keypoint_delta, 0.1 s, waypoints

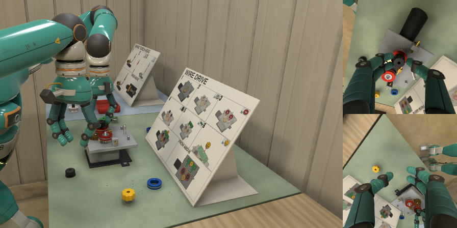R -207 277 592, -1 100 -1, -96 0 29, 28, tips 0 -23 146, 12 22 147, -12 22 147. L -209 332 852, 0 100 0, 66 0 75, 26, tips 0 22 146, 12 -21 146, -12 -21 147. Base. Camera 444, 1 33 94, 100 -4 0

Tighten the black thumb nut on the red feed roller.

R500500500504500498495500501t500499500i500500500m500501500 L500501500497500495503499503t500496500i500504500m500504500 B500500500
